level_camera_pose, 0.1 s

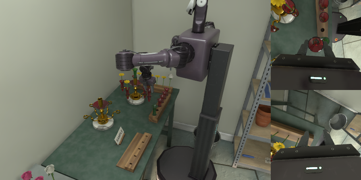R 348 793 1731, 0 100 0, 100 0 8, 44. L 82 730 1237, 14 97 21, 84 0 -55, 46. Base. Camera 984, -1 51 86, 100 3 0
R587698683500600500600500508044 L520682559514597521584500445046 B500500500

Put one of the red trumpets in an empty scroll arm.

L508679556511597523590500457043
